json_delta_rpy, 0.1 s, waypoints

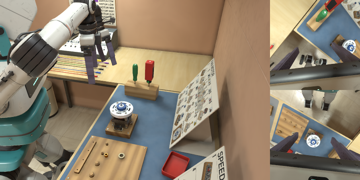R 373 6 308, 0 0 -100, 0 100 0, 128. L 421 281 225, 22 -16 -96, 46 -85 24, 128. Camera 483 -753 716, 7 83 -55, 100 -8 0

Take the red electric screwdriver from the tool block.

{"right": {"position": {"x": 0.0, "y": 0.5, "z": 0.1}}, "left": {"position": {"x": -0.6, "y": 0.4, "z": 0.1}}}
